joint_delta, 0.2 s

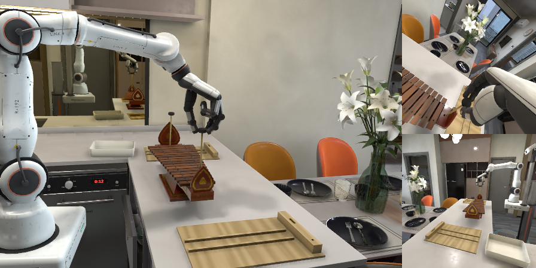R joints -29 -4 103 -35 56 17, 569 242 334, 2 -1 -100, 99 11 2, 24, tips 22 42 177, 34 87 179, 9 87 178, -14 59 85, -31 57 77. Torso joints 585. Base. Camera 406 -870 589, 14 96 -24, 99 -13 5

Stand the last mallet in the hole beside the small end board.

R500499514500483513485t501504499i500498499m500498499r500500500l500500500 B500500500
